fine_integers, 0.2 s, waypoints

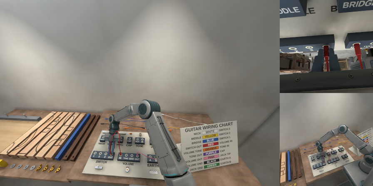R 348 379 60, -72 2 -70, -1 -100 -1, 11. Base. Camera 12 153 769, 85 5 -53, 6 -100 0
34825,37891,6000,-28779,96,12132,1063,0,0,0

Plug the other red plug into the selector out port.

34824,37905,5793,-28923,127,12036,2063,-3,1,-1
